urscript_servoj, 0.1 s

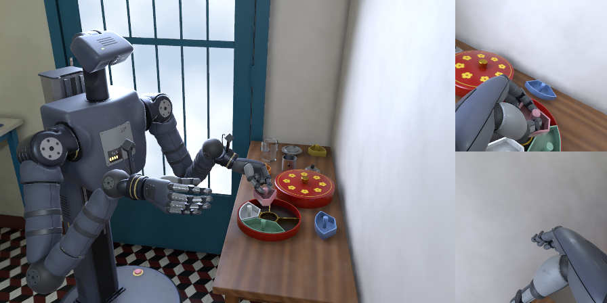R joints 25 26 -21 139 1 -62 105, 535 -114 300, 66 74 -12, 74 -62 25, 96, tips 15 -12 123, 21 106 124, 4 106 125, -13 107 122, -28 104 102. L joints 10 17 -11 135 -12 -86 96, 535 229 128, 74 -37 -57, -46 -89 -1, 4, tips 15 -32 124, 16 -58 125, 7 -45 63, -10 -43 56, -22 -42 51. Torso joints 593. Camera 1035 -767 786, -49 76 -43, 83 55 1
servoj([0.4288, 0.4527, -0.3597, 2.4212, 0.0126, -1.0742, 1.8338]) # right
rq_move(0) # right
set_thumb([0.015, -0.012, 0.123]) # right
set_index([0.021, 0.106, 0.124]) # right
set_middle([0.004, 0.106, 0.125]) # right
set_ring([-0.013, 0.107, 0.122]) # right
set_little([-0.028, 0.104, 0.102]) # right
servoj([0.1737, 0.2912, -0.1991, 2.3617, -0.2134, -1.4962, 1.6677]) # left
rq_move(244) # left
set_thumb([0.015, -0.032, 0.124]) # left
set_index([0.016, -0.058, 0.125]) # left
set_middle([0.007, -0.045, 0.063]) # left
set_ring([-0.010, -0.043, 0.056]) # left
set_little([-0.022, -0.042, 0.051]) # left
set_torso([0.593])

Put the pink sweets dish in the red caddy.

servoj([0.4301, 0.4528, -0.3591, 2.4220, 0.0136, -1.0761, 1.8335]) # right
servoj([0.0853, 0.2623, -0.2054, 2.3827, -0.3946, -1.5155, 1.7558]) # left
rq_move(255) # left
set_thumb([0.017, -0.043, 0.121]) # left
set_index([0.018, -0.047, 0.122]) # left
set_ring([-0.011, -0.044, 0.055]) # left
